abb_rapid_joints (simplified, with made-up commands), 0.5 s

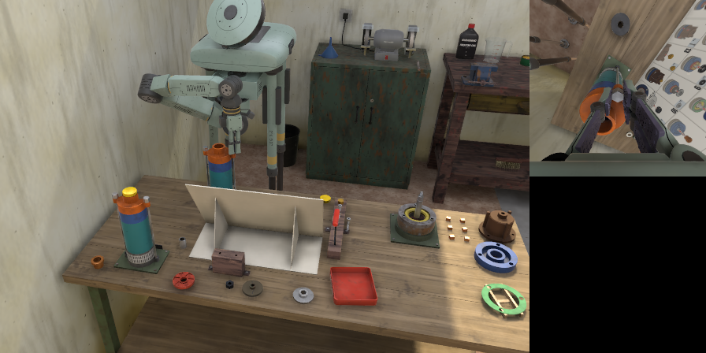R joints 69 114 -48 137 -43 96 -41, 447 58 287, 0 0 -100, 86 52 0, 18. Torso joints 618. Base. Camera 1956 509 1142, -83 -18 -53, -21 98 0
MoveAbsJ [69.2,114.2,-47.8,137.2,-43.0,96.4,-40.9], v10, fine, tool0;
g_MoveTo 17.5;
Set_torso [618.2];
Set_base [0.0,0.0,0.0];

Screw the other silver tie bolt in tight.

MoveAbsJ [69.1,114.3,-48.5,136.7,-43.2,96.3,17.2], v10, fine, tool0;
g_MoveTo 7.7;
